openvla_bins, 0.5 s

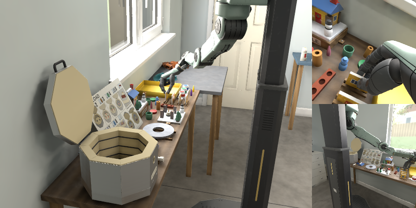R 72 -86 2254, -7 98 17, -97 -11 23, 2, tips 19 46 149, 31 67 150, 8 68 150, -13 50 70. Base. Camera 846, 1 -93 -38

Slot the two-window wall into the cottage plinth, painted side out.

128 91 112 128 128 128 0 128 128 128 128 128 128 128 127 127 128 130 128 128 128 128
